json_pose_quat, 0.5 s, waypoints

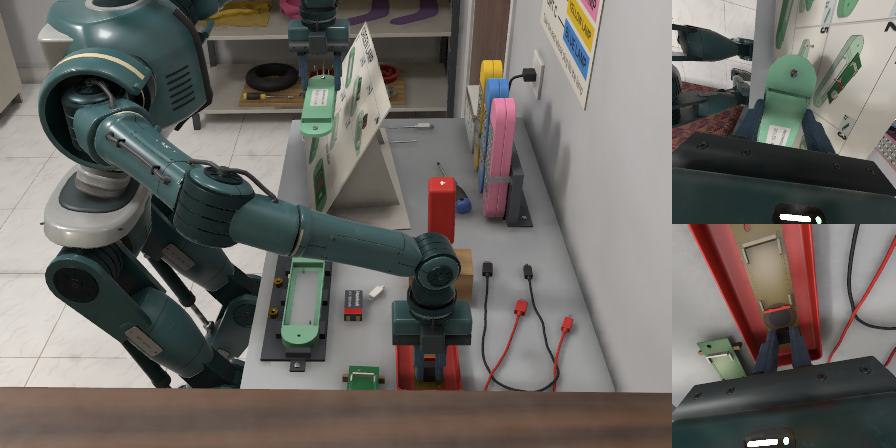R 540 -414 802, 1 0 -100, 100 0 1, 17. L 352 127 1020, 0 0 -100, 100 0 0, 52. Base. Camera 468 -1212 1638, -6 81 -58, 100 5 -3
{"right": {"position": [0.540, -0.414, 0.802], "rotation": [0.003, 0.706, 0.708, 0.005], "gripper": 0.017}, "left": {"position": [0.352, 0.127, 1.020], "rotation": [0.000, -0.707, -0.708, 0.003], "gripper": 0.052}, "base": [0.000, 0.000, 0.000]}

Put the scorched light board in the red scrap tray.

{"right": {"position": [0.539, -0.414, 0.811], "rotation": [0.002, 0.707, 0.708, 0.004], "gripper": 0.028}, "left": {"gripper": 0.042}}
